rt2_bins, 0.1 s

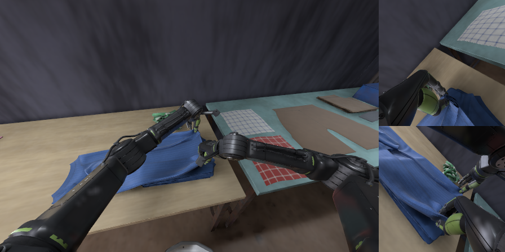R 435 -70 893, 0 0 -100, 89 46 0, 0, tips 17 43 124, 22 58 125, 4 57 126, -12 51 122, -28 52 109. L 651 -37 892, -1 0 -100, -100 7 1, 1, tips 16 -31 124, 22 -47 125, 8 -47 125, -13 -47 122, -28 -49 109. Base. Head 0 40. Camera 109 -1 1369, 76 0 -65, 0 -100 0

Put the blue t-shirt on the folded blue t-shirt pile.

0 128 126 122 128 128 128 255 128 128 128 128 128 128 128 128 128 128 128 128 128 128 128 128 126 122 128 128 128 255 128 128 128 128 128 128 128 128 128 128 128 128 128 128 128 128 128 128 128 128
